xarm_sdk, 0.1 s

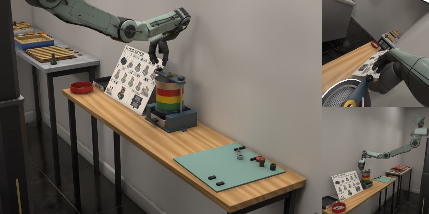R 726 243 289, 0 0 -100, -21 98 0, 40, tips 20 27 148, 31 85 150, 8 86 149, -14 48 80. Base. Camera -581 -1855 966, 50 79 -35, 85 -53 0
arm.set_servo_cartesian([726.5, 242.8, 288.7, -180.0, -0.1, -167.8])
arm.set_gripper_position(294)
arm.move_thumb(19.6, 26.7, 148.4)
arm.move_index(30.8, 85.4, 149.8)
arm.move_middle(7.9, 86.0, 149.5)
arm.move_ring(-13.5, 48.4, 79.7)
base.move(0.0, 0.0, 0.0)

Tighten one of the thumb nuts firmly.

arm.set_servo_cartesian([726.5, 243.1, 288.8, -179.9, 0.0, -168.0])
arm.set_gripper_position(298)
arm.move_thumb(19.4, 26.9, 148.5)
arm.move_index(30.8, 85.7, 149.6)
arm.move_middle(7.9, 86.1, 149.5)
arm.move_ring(-13.1, 48.5, 79.9)
